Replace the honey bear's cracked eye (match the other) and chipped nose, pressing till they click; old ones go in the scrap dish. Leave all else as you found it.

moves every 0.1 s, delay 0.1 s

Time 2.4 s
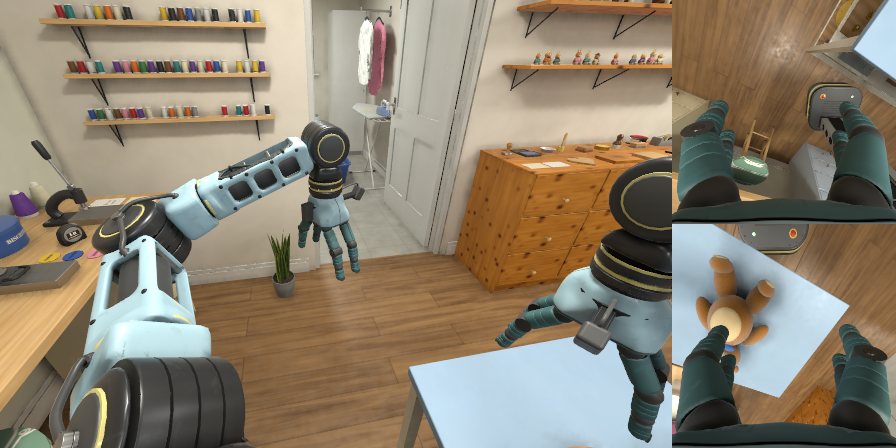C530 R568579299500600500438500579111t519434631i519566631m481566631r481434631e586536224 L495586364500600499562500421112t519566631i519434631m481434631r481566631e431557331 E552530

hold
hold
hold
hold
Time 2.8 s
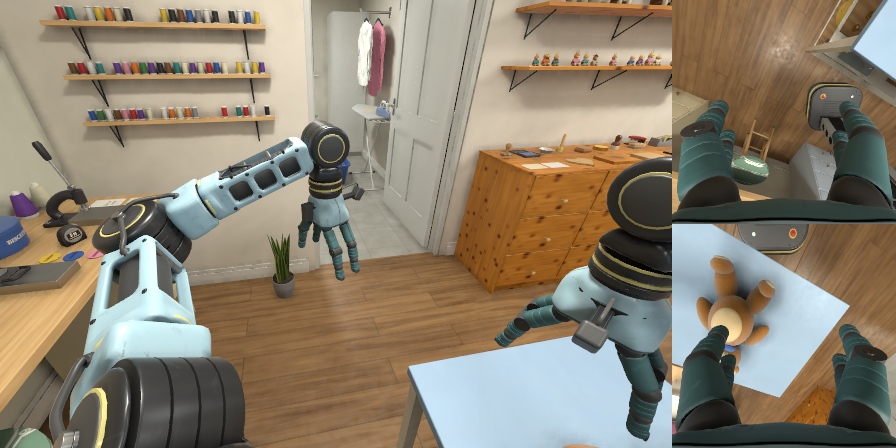C530 R568579299500600500438500579111t519434631i519566631m481566631r481434631e586536225 L495586364500600499562500421112t519566631i519434631m481434631r481566631e431557332 E552530

hold
hold
E493501
E475503
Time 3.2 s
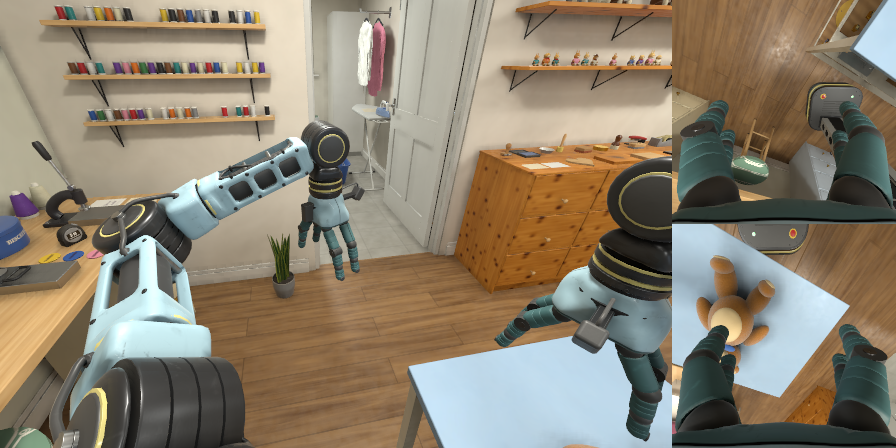C530 R568579299500600500438500579111t519434631i519566631m481566631r481434631e586536225 L495585364500600500562500421112t519566631i519434631m481434631r481566631e431557332 E552530

E447505
E416508
E386511
E362514
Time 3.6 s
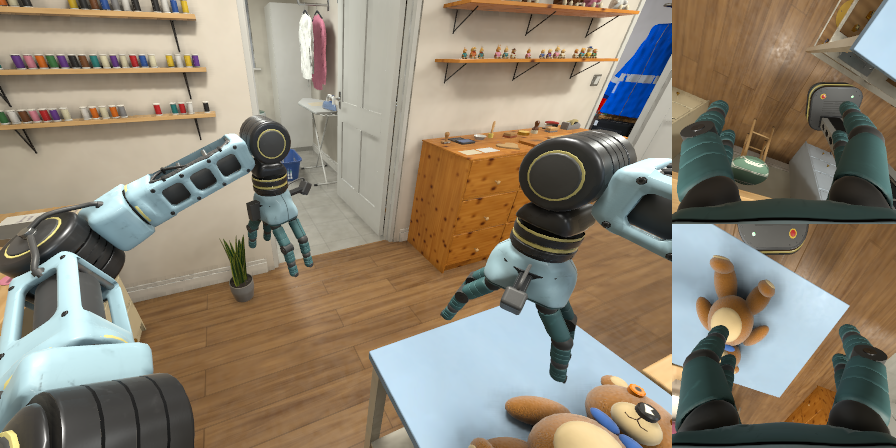C531 R550579313500600500422500563111t519434631i519566631m481566631r481434631e584536245 L463585360500600499578500437112t519566631i519434631m481434631r481566631e408556314 E539531

E344516
E333517
E331517
E337517
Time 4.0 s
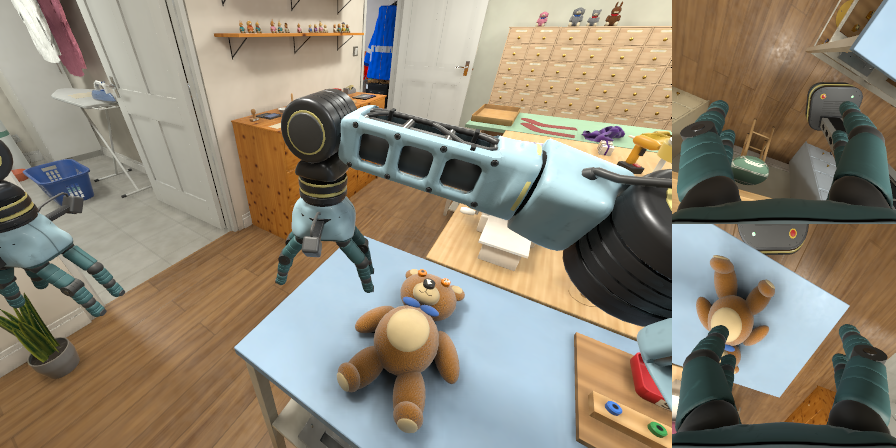C535 R486577326500600500400500503111t519434631i519566631m481566631r481434631e555534292 L389583311500600499600500497112t519566631i519434631m481434631r481566631e373555241 E502535

E351515
E372513
E400510
E432507
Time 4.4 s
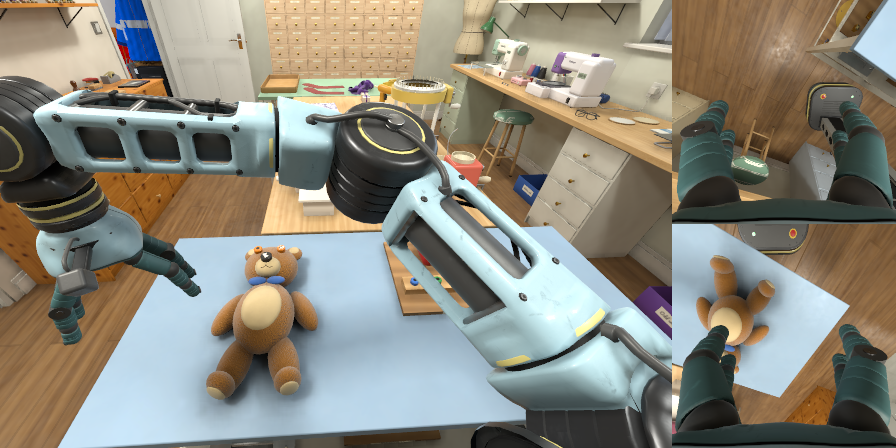C538 R431576300500600500417500444111t519434631i519566631m481566631r481434631e506532312 L360582231500600500583500556112t519566631i519434631m481434631r481566631e388553165 E466538

hold
hold
hold
hold
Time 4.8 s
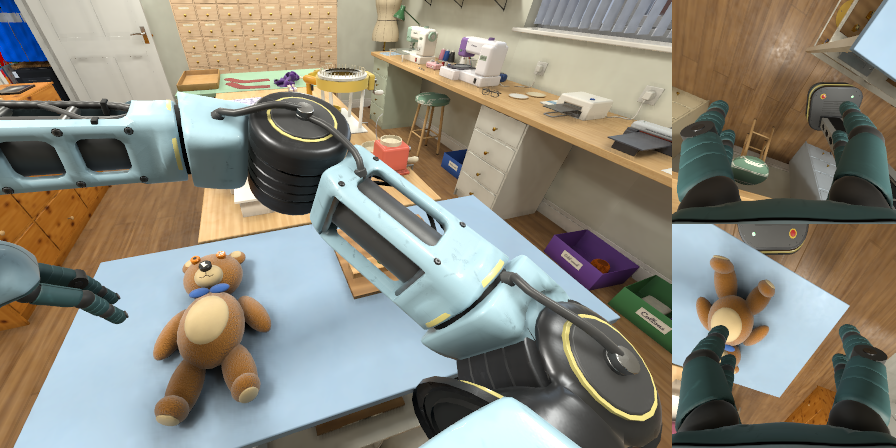C539 R419575287500600500428500430111t519434631i519566631m481566631r481434631e490532312 L362581207501600500572500570112t519566631i519434631m481434631r481566631e400553147 E456539

hold
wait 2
R504501508500501500500t500511500i500490500m500490500r500510500 L506500507t500489500i500511500m500511500r500489500
R506504518500504500500t500512500i500488500m500488500r500512500 L511502516501501500500t500488500i500512500m500512500r500488500
R510507532500511500500t500511500i500489500m500489500r500511500 L519503530504504499500t500489500i500511500m500511500r500489500
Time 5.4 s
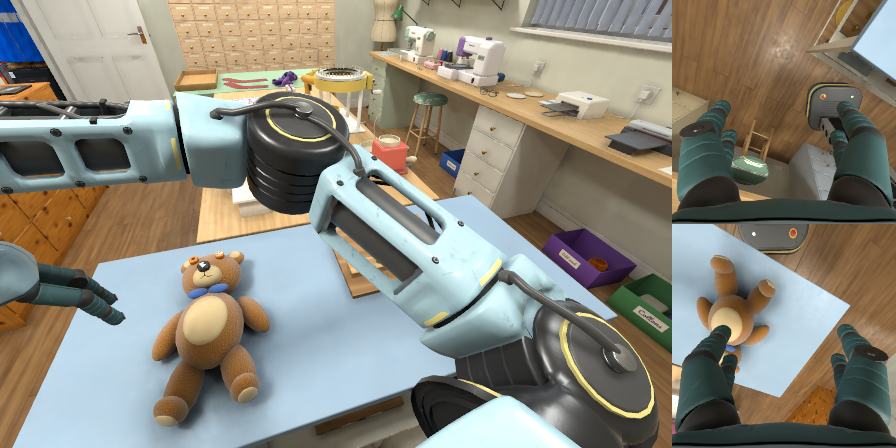C539 R419575288500600500428500431105t519440632i519561632m481561632r481439632e490532313 L362582208501600500572500570105t519560632i519439632m481439632r481561632e401553147 E456539

R513509542500520500500t500510499i500490499m500490499r500510499 L526504543508508497500t500489499i500511499m500511499r500489499
R516510549501529499500t500511500i500489500m500489500r500511500 L533505554514514496500t500489500i500511500m500511500r500489500
R517510551501535499500t500511500i500489500m500489500r500511500e520503519 L538506561520519495500t500489500i500511500m500511500r500489500
R518510551501538499500t500512500i500489500m500489500r500511500e519501517 L541507564525522495500t500488500i500512500m500512500r500488500
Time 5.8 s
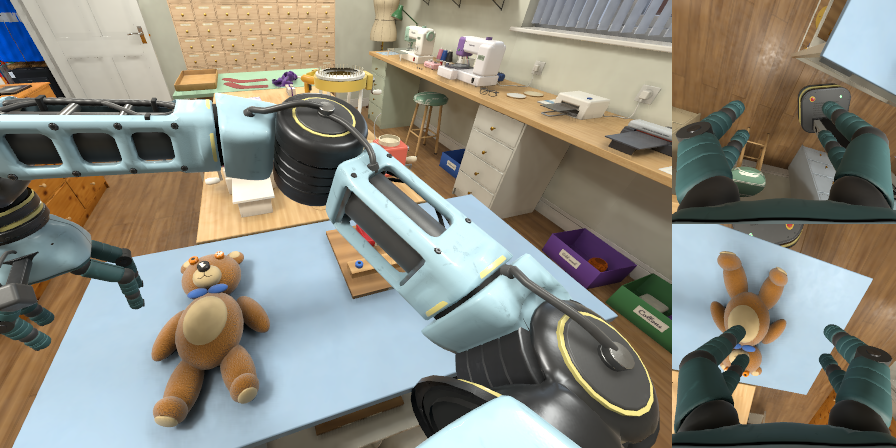C540 R423579302501600500414501450077t519454631i519548631m481548631r481452631e495534319 L370583222504600509578491561077t519546631i519452631m481452631r481547631e399550149 E456539

R518510550502539499500t500511500i500489500m500489500r500511500 L542506565528523496500t500488500i500511500m500511500r500489500
R519510550502539499500t500512500i500489500m500489500r500511500 L543506565530523498500t500488500i500511500m500511500r500489500
R519510549502540499500t500512500i500489500m500489500r500511500 L543505565531523499500t500488500i500512500m500512500r500488500
R519511549502540500500t500512500i500488500m500488500r500512500 L544506565531523501500t500488500i500512500m500512500r500488500e495495509
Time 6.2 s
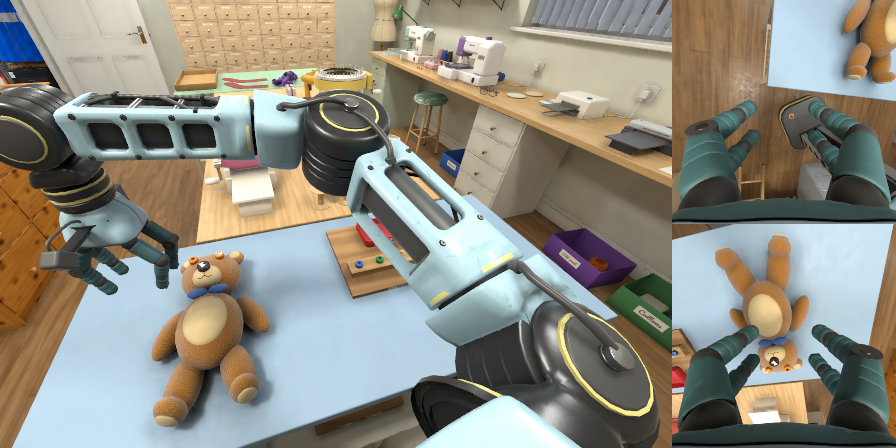C540 R428582319502600501400502493051t519468631i519535631m481535631r481465631e502535324 L384586245513592536591474533050t519531631i519465631m481465631r481535631e397549152 E456539

R519511548502540500500t500506500i500488500m500488500r500512500 L544506565532522503500t500489500i500512500m500512500r500488500e493495513
R518511547502539500500t500504500i500494500m500494500r500506500 L544506565533521505500t500495500i500511500m500511500r500489500e491494518
R518510546502539500500i500498499m500498499r500502499 L544507565534520506500t500496500i500506500m500506500r500494500
R517511545502539500500t500505499i500494498m500494498r500506498 L544508565535518507500i500502499m500502499r500498499
